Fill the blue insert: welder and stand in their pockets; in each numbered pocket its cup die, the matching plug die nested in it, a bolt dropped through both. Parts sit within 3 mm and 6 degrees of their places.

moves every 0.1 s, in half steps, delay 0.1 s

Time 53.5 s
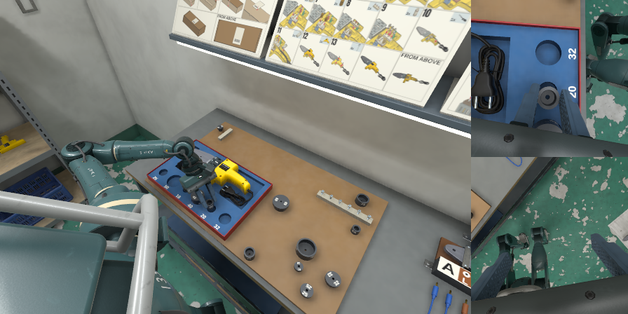C545 R553603219501600500530500405110e503564164 L473673366531588464423501436028e382621374

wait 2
L502500499
L504502495
L506502491
L507504493
L503508498
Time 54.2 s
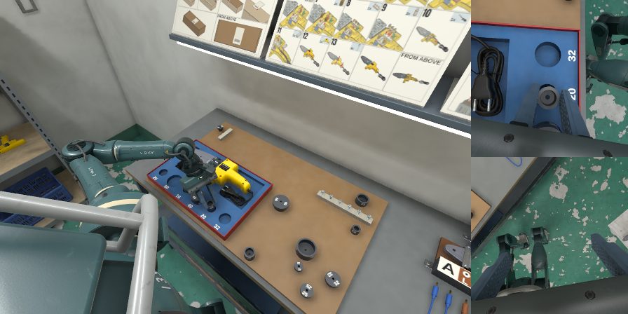C545 R553603219501600500530500405110e503564164 L474674365531588464423501436028e382621374

L500510500
L500510500
L500512500
L500512500
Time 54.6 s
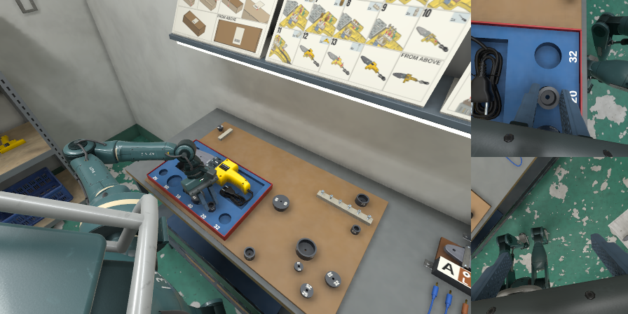C545 R553603219501600500530500405110e503564164 L474675365531588464423501436028e383620375

L500510500
L500510500
L500510500
hold
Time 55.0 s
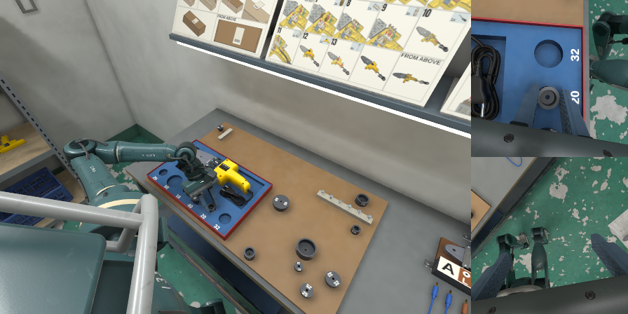C545 R553603219501600500530500405110e503564164 L474678365531588464423501436028e383620375

hold
L500500500500500500516
hold
hold
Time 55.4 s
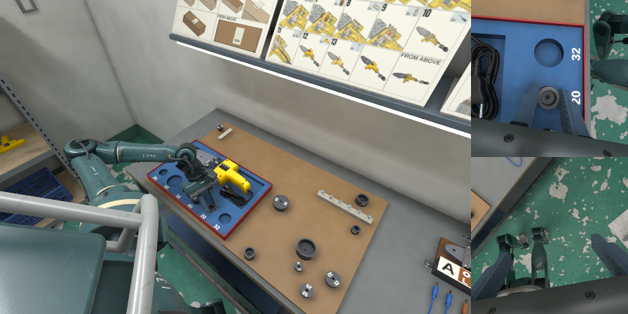C545 R553603219501600500530500405110e503564164 L474679365531588464423501436028e383620375

hold
hold
L500498500
L500494500
L500478500
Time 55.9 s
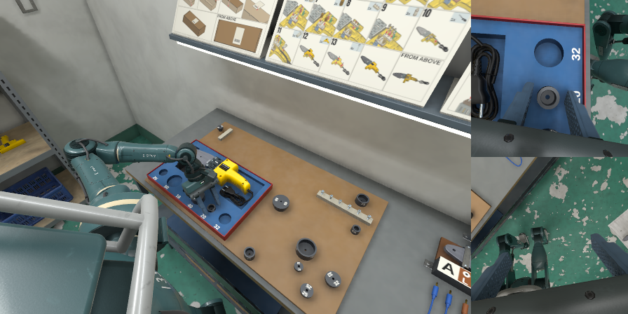C545 R553603219501600500530500405110e503564164 L474679365531588464423501436044e383620375

L500460500
L501442512500494500500e494510495
L502432528498488501500e496512498
L502446557497476499500
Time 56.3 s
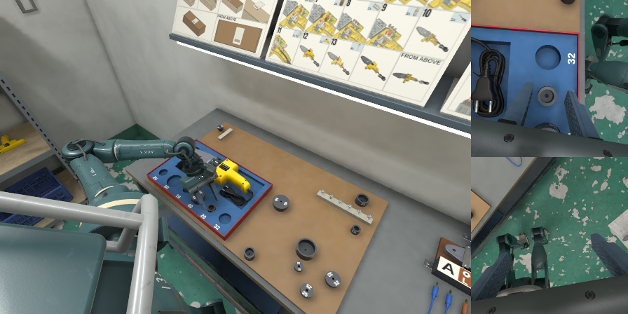C545 R553603219501600500530500405110e503564164 L474670366532588465424501435044e382621374

L504472584498464497500
L505492603498456497500
L505502608498454497500e504502502
L506504609498454497500e507502507
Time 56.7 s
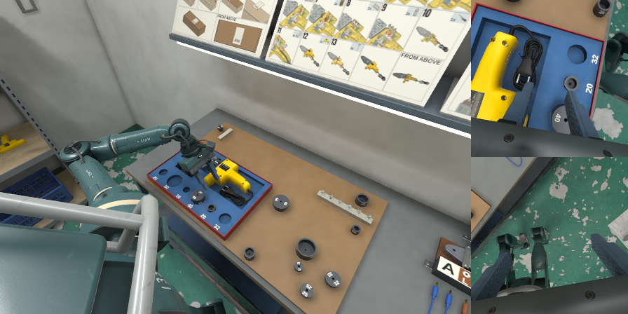C545 R553603219501600500530500405110e503564164 L475663382541587472443501418044e382621373

L506504609501454497500e512498511
L504504609501454497500e512502511
L504504609499454496500
L502504610499454496500
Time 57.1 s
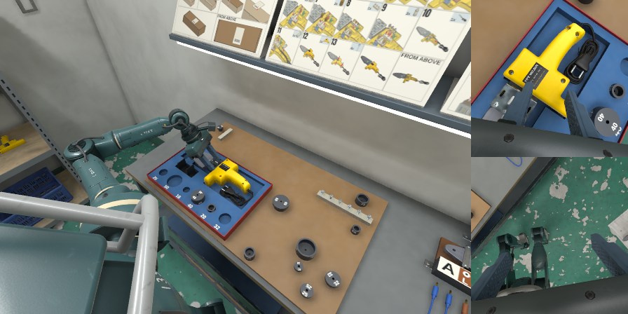C545 R553603219501600500530500405110e503564164 L476663406550585487474500403044e384621376

L502504610501454497500
L503504611503454498500e526496521
L502504610502454496500e534500525
L502504610502454496500e537500526
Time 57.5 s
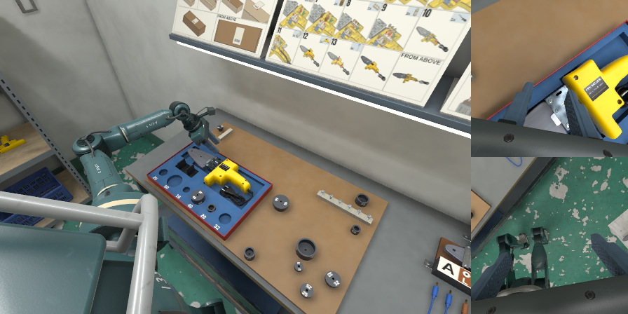C545 R553603219501600500530500405110e503564164 L476664431554584505509500400044e389620380

L502502610502454496500
L500504611503454498500
L500504611503452498500
L499502609503452498500
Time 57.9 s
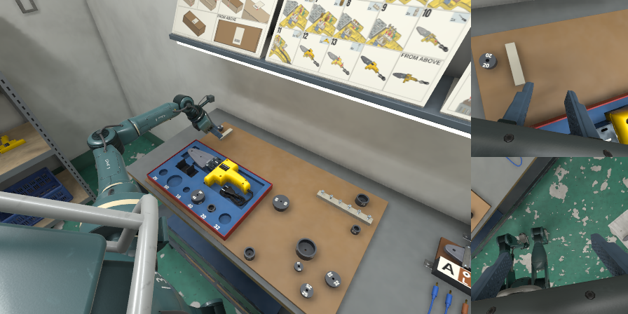C545 R553603219501600500530500405110e503564164 L477664452553582521538499407044e398619386

L499504609503454498500
L499518598503460498500
L499532580503466498500
L499538552504478499500
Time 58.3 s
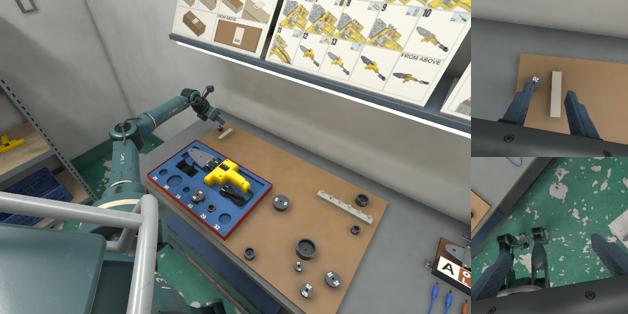C545 R553603219501600500530500405110e503564164 L476666478543581540569499428044e413619392

L500536522503490501500
L501524504
hold
L502502499
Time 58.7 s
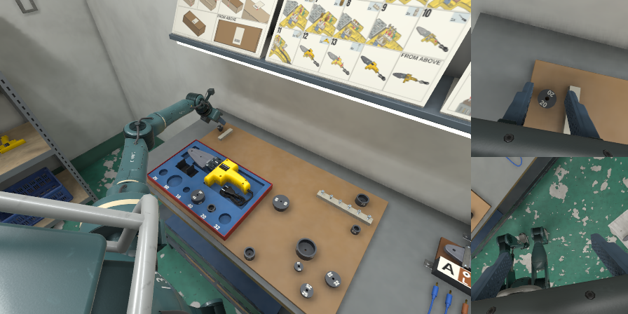C545 R553603219501600500530500405110e503564164 L476673485539580545577499436044e420620394

hold
hold
L500516500500500500497
L500530500
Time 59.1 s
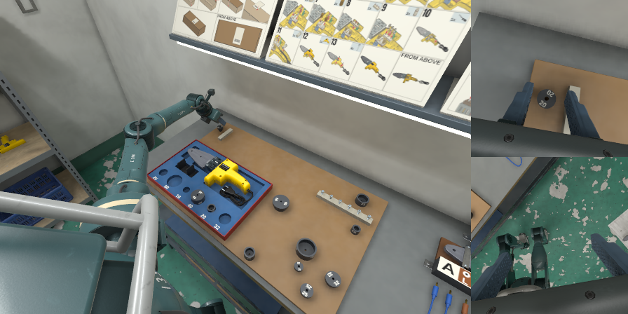C545 R553603219501600500530500405110e503564164 L476674485539580545577500436044e420620394

L500534500
L498528501
L497516499
hold
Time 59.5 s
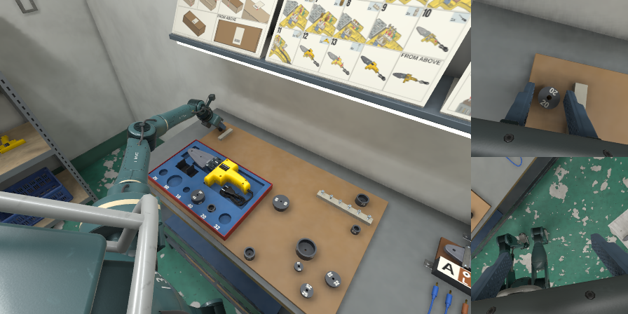C545 R553603219501600500530500405110e503564164 L476680485538580545577500436041e422621394

hold
L500500500
hold
hold
L500500500500500500477
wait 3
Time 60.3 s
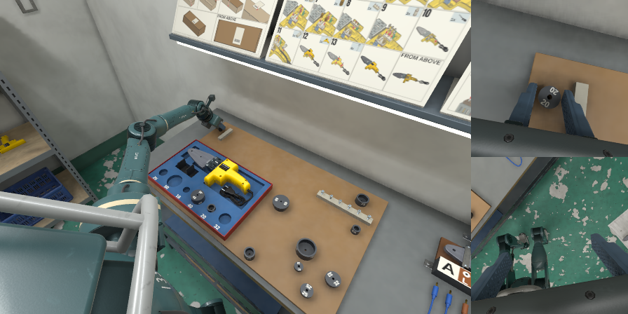C545 R553603219501600500530500405110e503564164 L476681485539580545577500436031e422621394

hold
hold
L500490500
L500470500
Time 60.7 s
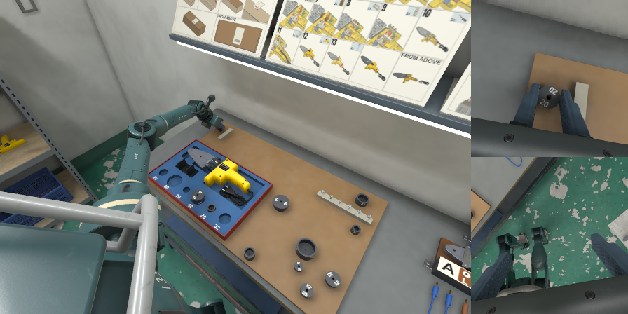C545 R553603219501600500530500405110e503564164 L476680485538580545577500436029e422621394

L501446497
L501426494500502500500
L500428476500512500500
L501444444500526500500
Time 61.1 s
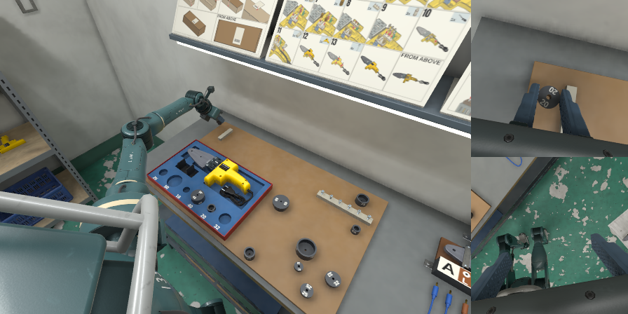C545 R553603219501600500530500405110e503564164 L476668483539580545575500434029e419619394

Re501500502 L500466415499536498500e424504474
L502484397499544498500
L502498390499548498500
L500502386498550501500
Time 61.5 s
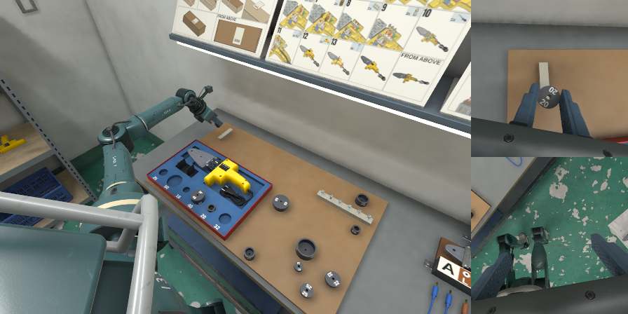C545 R553603219501600500530500405110e503564164 L476661464550580533554500416029e404619389

L499502385498550501500e447512468
L499502385497550499500
L500504386499550498500
L498502387499550498500
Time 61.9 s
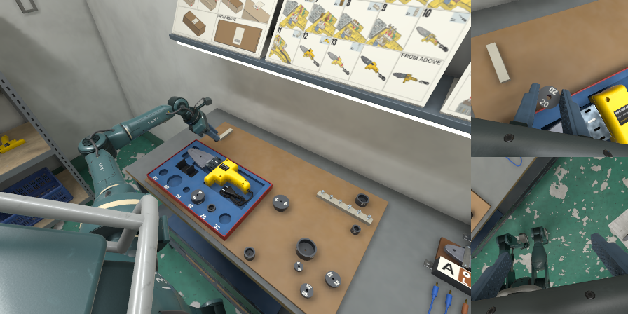C545 R553603219501600500530500405110e503564164 L476661440558580513521501402029e391621381

L497502386498550501500e466510472
L496502384498548501500e474514476
L497502386497548499500e478514479
L496500384497550499500
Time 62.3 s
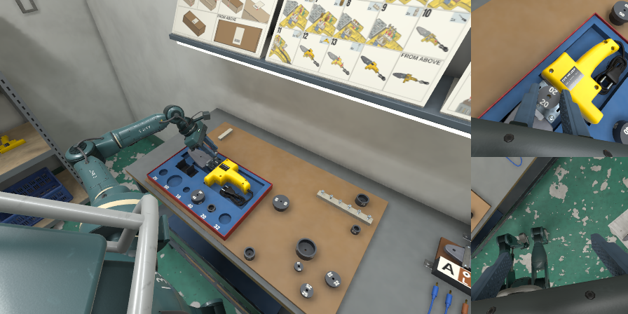C545 R553603219501600500530500405110e503564164 L475662415559581492485502401029e384623375

L495500385497550499500
L493502386498550501500
L493502386498550501500e492506491
L493500386497550499500e497508495
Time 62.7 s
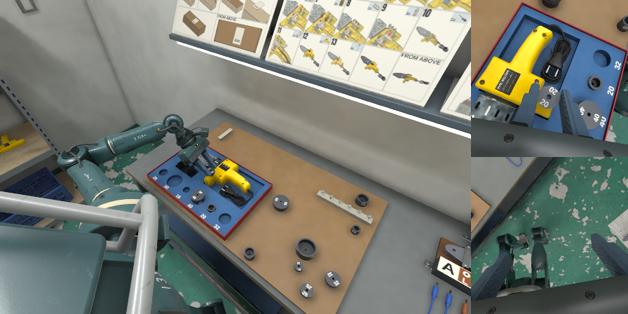C545 R553603219501600500530500405110e503564164 L473662390551581472450501413029e380624371

L492510396497544499500e497508495
L494530412498538501500
L496540437500528500500
L499540470499514498500
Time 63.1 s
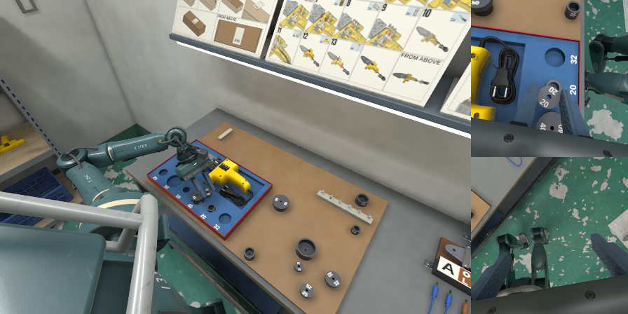C545 R553603219501600500530500405110e503564164 L472666370540581457426501433029e379625370

L499530491
L500514500
hold
L500500500501500502500
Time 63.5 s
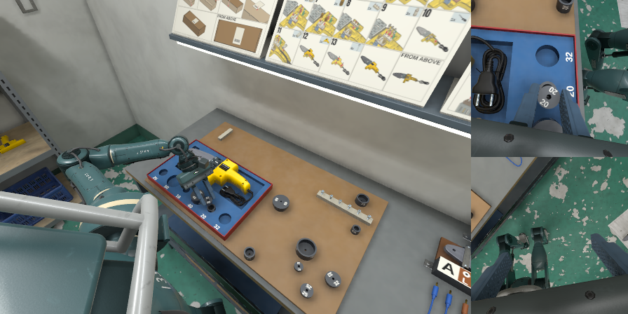C545 R553603219501600500530500405110e503564164 L472671367539580455423501436029e379625370

hold
hold
hold
L503500498
L505500494
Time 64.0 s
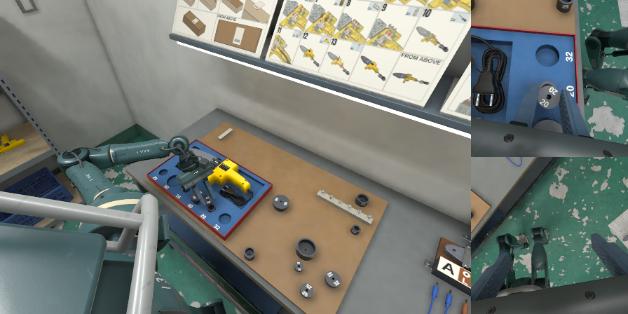C545 R553603219501600500530500405110e503564164 L472671367539581455423501436029e379625370

L509502492
L509502492
L506502491
L504504495
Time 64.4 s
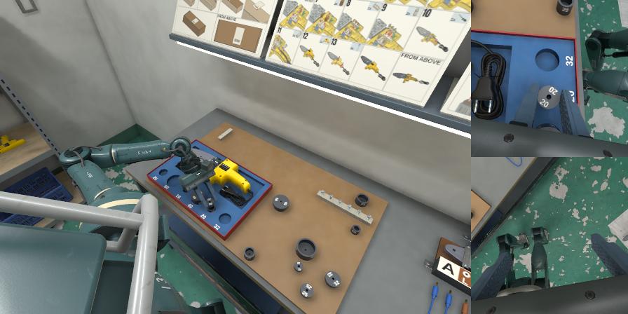C545 R553603219501600500530500405110e503564164 L474672366539581455423501436029e380624371

L502508499
L500510500
L500510500
L500510500
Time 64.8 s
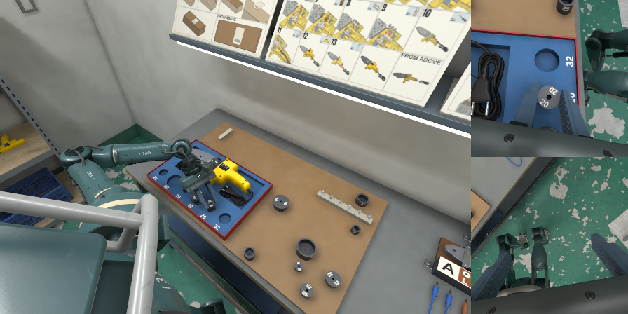C545 R553603219501600500530500405110e503564164 L474673365539581455423501436029e380624372

L500512500
L500512500
L500510500e499510498
Le499510498
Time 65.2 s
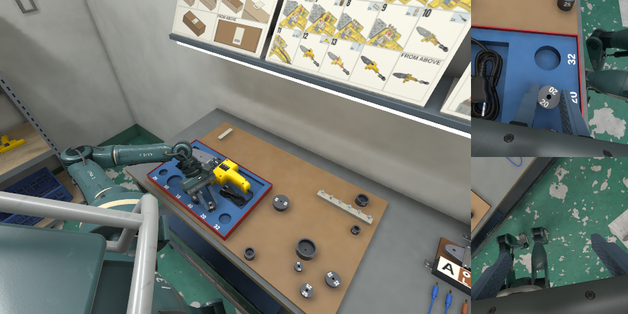C545 R553603219501600500530500405110e503564164 L474676365539581455423501436029e380624372

hold
L500500500
hold
L500500500500500500540
L500500500500500500540
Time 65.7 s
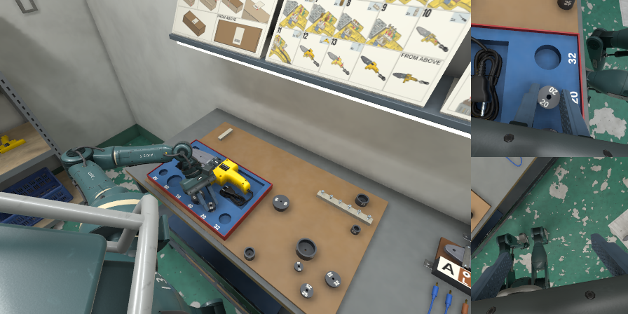C545 R553603219501600500530500405110e503564164 L474676365539581455423501436029e380625372

L500500500500500500539
hold
hold
hold
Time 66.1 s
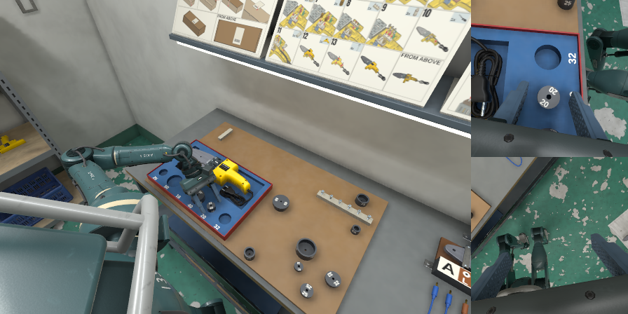C545 R553603219501600500530500405110e503564164 L474676365539581455423501436062e380625372

hold
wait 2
L500498500
L500494500
L500482500
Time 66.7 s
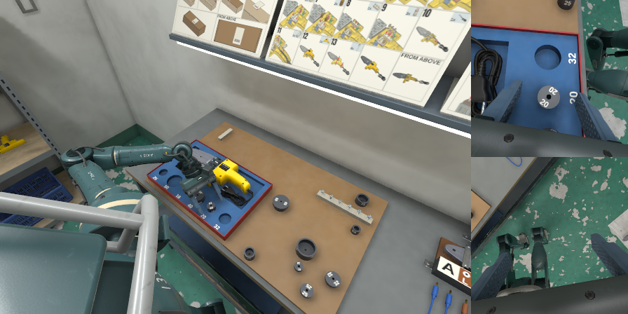C545 R553603219501600500530500405110e503564164 L474676365539581455423501436074e380625372

L500468500
L500452500
L500442500
L500448500
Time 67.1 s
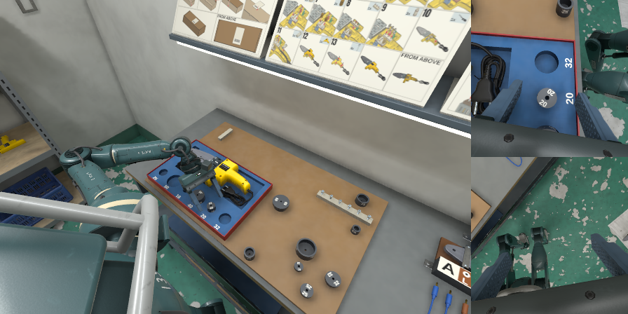C545 R553603219501600500530500405110e503564164 L474669365539581456423501436074e380625371

L500464500
L500482500
L500494500
hold
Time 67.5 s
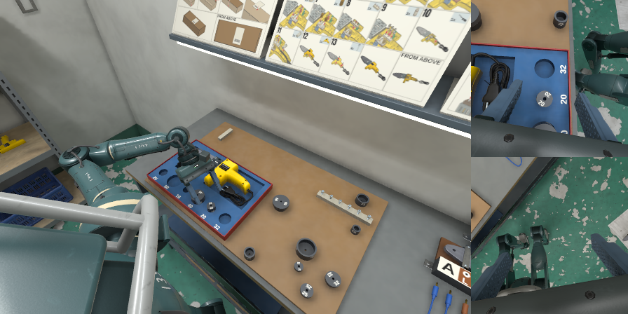C545 R553603219501600500530500405110e503564164 L474661365538581456423501436074e380624372

hold
B501498502
B503493507
B507486514
B511479522
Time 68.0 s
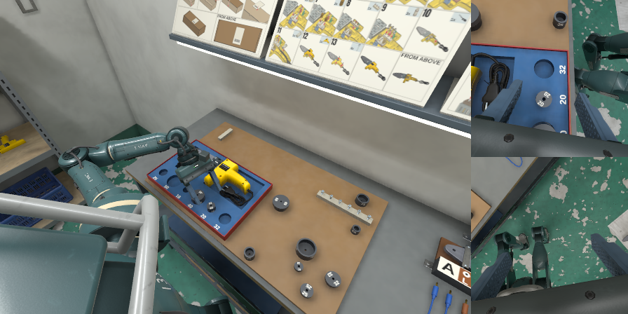C545 R554603219501600500531500405110e505564164 L474661364539581456424501435074e380624370

B515474527
B517470531
B517469532
B516470531
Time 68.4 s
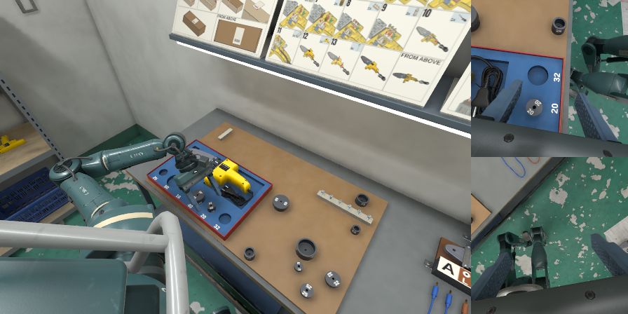C545 R566603219501600500538500408110e521564161 L474661358542581459429501429074e381624357

L500500500 B515474527
B512479522
B508485516
B503493508
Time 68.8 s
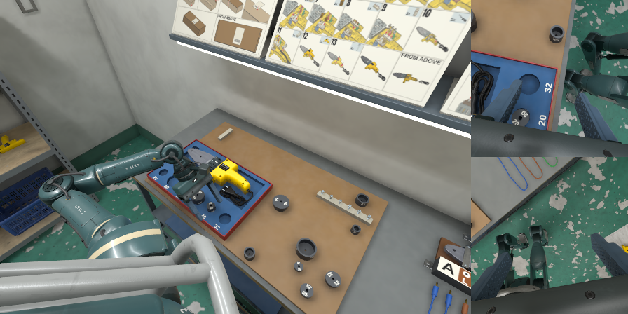C545 R579603221500600500546500411110e539564159 L476661351546581463436501424074e383624342

hold
hold
hold
hold
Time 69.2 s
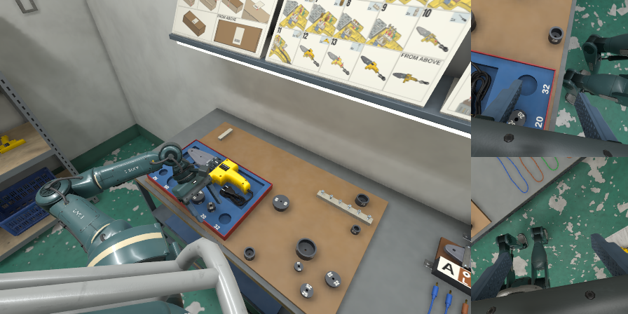C545 R580603221501600500547500412110e542564159 L476661351546581463437501423074e383624340

hold
hold
L518502498501496502500
L540502492502492503500
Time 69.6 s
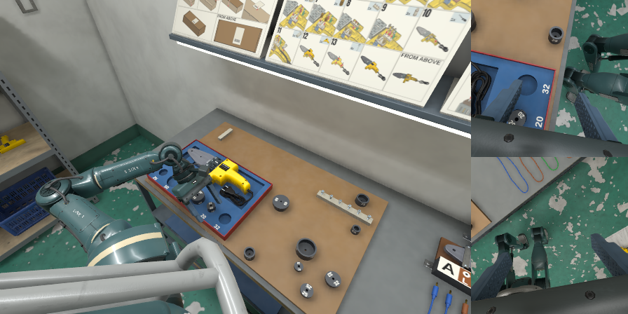C545 R580603221501600500547500412110e542564159 L476661351546581463437501423074e383624340

L564504488503488505500
L582506485504486507500
L591508481506484508500
L595508479506482508500
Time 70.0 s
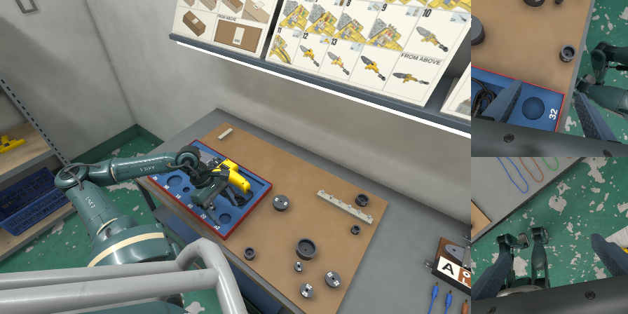C545 R580603221501600500547500412110e542564159 L491662348545584470444500417074e391621350

L595506476504480507500
L596506474504480507500
L593506473506480508500
L592506471506480508500
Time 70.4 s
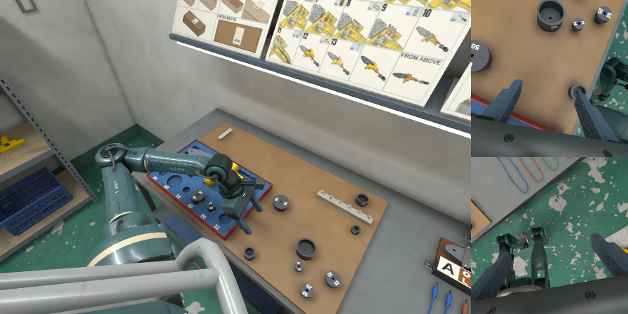C545 R580603221501600500547500412110e542564159 L512664342543588479456500410074e412618366

L593506470504480509500e630488535
L592506469504480509500e634484523
L591506467503482508500e628484510
L588508467503482508500e623488499
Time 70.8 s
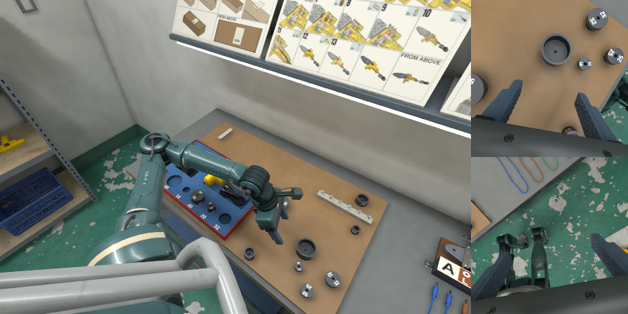C545 R580603221501600500547500412110e542564159 L533665335539591488470500405074e440616374

L581516469503482508500
L570528474503484508500
L543534485501490504500
L517532493
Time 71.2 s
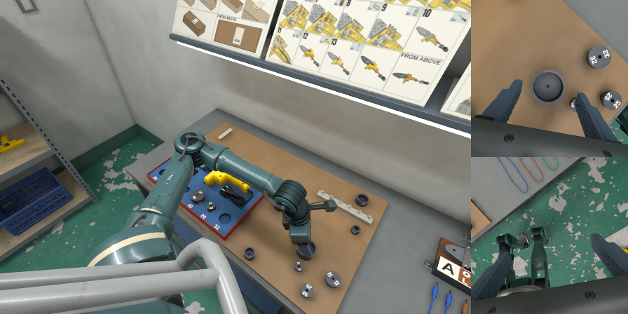C545 R580603221501600500547500412110e542564159 L550669329535594494482501402074e465615373

L504518499
L500506500
hold
hold
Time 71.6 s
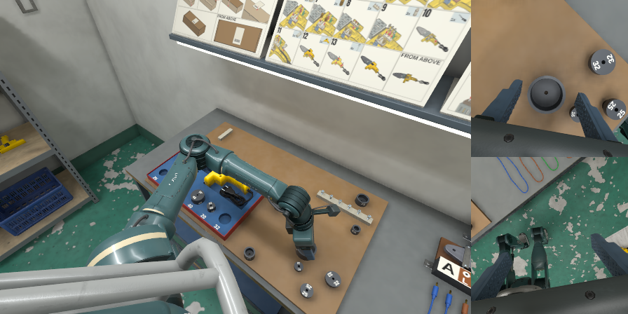C545 R580603221501600500547500412110e542564159 L551673329535594494483500402074e468617372

hold
L500510500
L500522500
L501526502
L501526502
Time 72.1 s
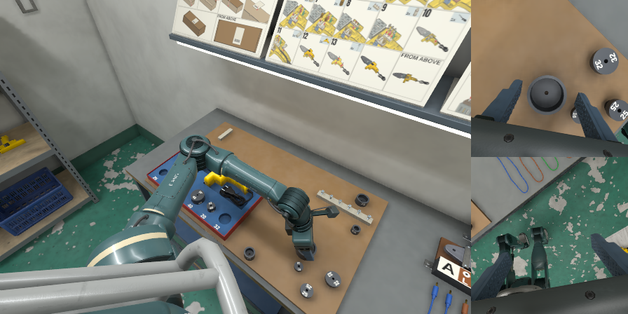C545 R580603221501600500547500412110e542564159 L551675329535594494482500402074e468618372

L498524501
L500520500
L500510500
hold
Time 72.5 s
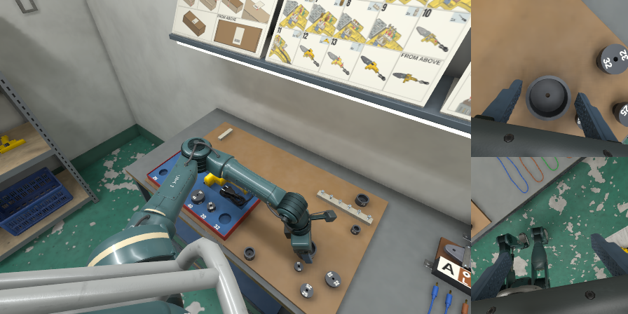C545 R580603221501600500547500412110e542564159 L551680329535594494482500402074e468620372

hold
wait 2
L500500500500500500474
hold
hold
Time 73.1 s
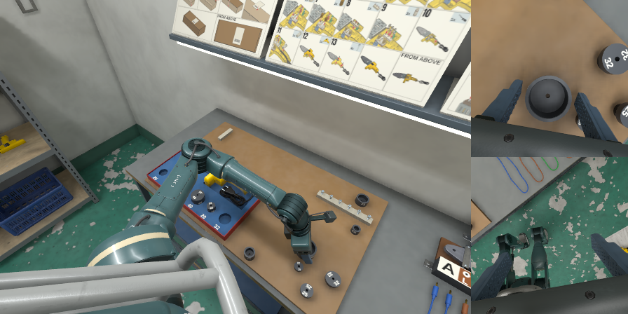C545 R580603221501600500547500412110e542564159 L551681329535594494482500402069e468620372

hold
hold
hold
L500490500
L500468500
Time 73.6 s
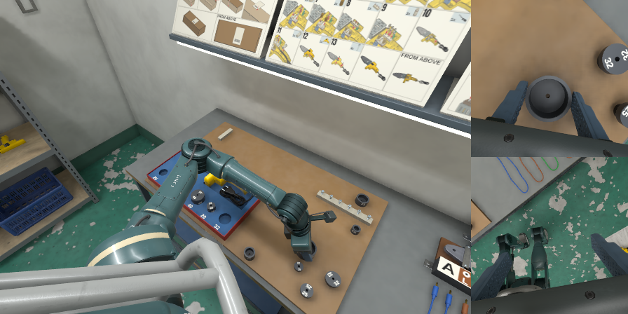C545 R580603221501600500547500412110e542564159 L551681329535594494482500402060e468620372

L498444501
L495424503
L476426514
L448444530500502500500
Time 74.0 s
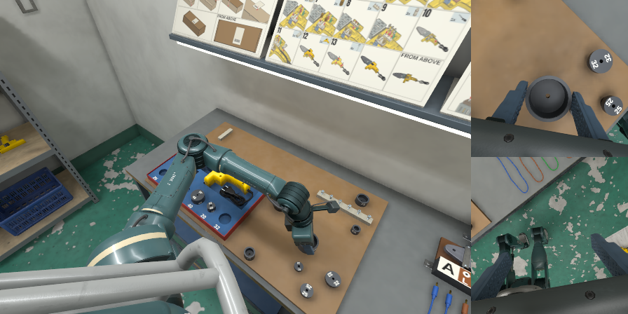C545 R580603221501600500547500412110e542564159 L549668330535593494482500402059e467616372

L427466545500504500500e408488514
L414486551500504500500
L409498555498504501500
L407502556499504503500
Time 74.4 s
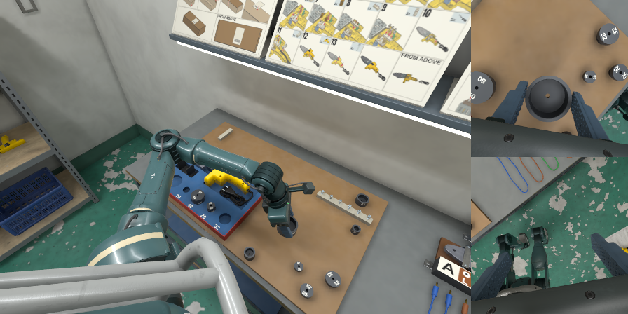C545 R580603221501600500547500412110e542564159 L533662340535593493480501402059e449614375

L409500555501504502500
L409500555500504500500
L407500556500504500500
L407500556501504502500
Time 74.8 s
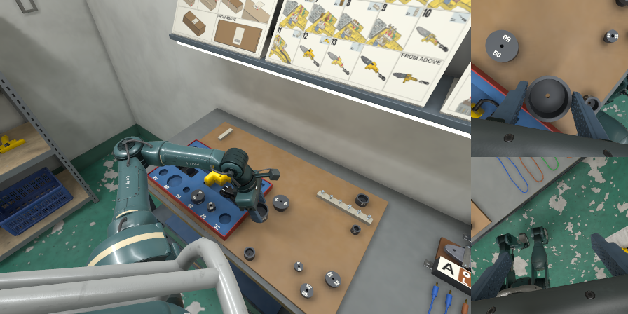C545 R580603221501600500547500412110e542564159 L515662350535593492477501403059e423617371

L408500553501504502500
L409500555500504500500e416518444
L409500555500504500500e423522444
L409500555500504500500e440518447
